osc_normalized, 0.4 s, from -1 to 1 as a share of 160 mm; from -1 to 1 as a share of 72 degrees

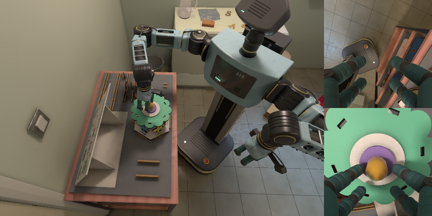R 432 -224 193, 0 0 -100, 84 54 1, 38, tips 18 -27 132, 19 27 131, -19 26 131, -19 -26 131. L 360 250 307, 0 0 -100, 91 -41 0, 33, tips 19 25 131, 19 -25 131, -19 -25 131, -19 25 131. Base. Camera 717 186 936, -37 -39 -84, -72 69 0

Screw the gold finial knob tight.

[0.004, -0.004, -0.002, -0.007, 0.002, 0.004, 0.33, 0.000, 0.000, 0.000, 0.000, 0.000, 0.000, 0.000, 0.000, 0.000, 0.000, 0.000, 0.000, 0.000, 0.000, 0.000, 0.000, 0.000, 0.000, 0.41, 0.000, 0.000, 0.000, 0.000, 0.000, 0.000, 0.000, 0.000, 0.000, 0.000, 0.000, 0.000, 0.000, 0.000, 0.000]
